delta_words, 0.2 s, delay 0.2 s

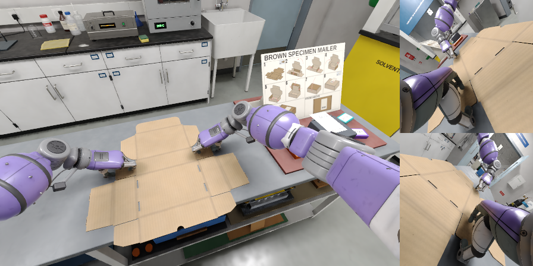R 22 561 437, -18 98 12, -94 -13 -31, 28, tips 16 17 107, 16 76 107, 6 43 74, -10 40 66. L -277 560 345, 8 98 21, -95 13 -27, 28, tips 16 -17 107, 16 -77 107, 6 -44 74, -10 -40 66. Base. Head -17 46. Camera 561, 0 72 70, 100 0 0

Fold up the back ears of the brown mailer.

R left 13 up 33 near 4 tipaway 0 close 1t500500500i500500500m500500500r500499500 L right 13 up 34 away 5 tipaway 0 close 1t500500500i500500500m501500500r501500500 B500500500 E500500
